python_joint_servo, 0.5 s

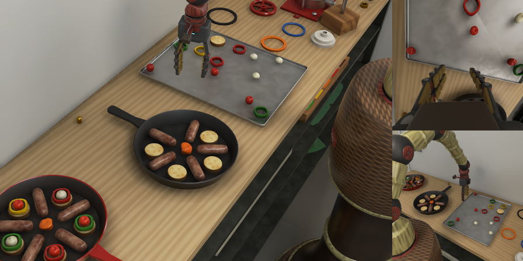R joints 23 38 33 72 1 38 78, 631 -253 94, -1 1 -100, -98 20 1, 67. Torso joints 411. Base. Camera 621 1237 1226, -1 -73 -68, -100 -5 7
arm.servo_j([0.405, 0.658, 0.568, 1.251, 0.017, 0.671, 1.355])
arm.gripper.move(0.067)
torso.move(0.411)
base.move(0.000, 0.000, 0.000)

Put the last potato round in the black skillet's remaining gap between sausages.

arm.servo_j([0.583, 0.718, 0.532, 1.179, 0.003, 0.711, 1.313])
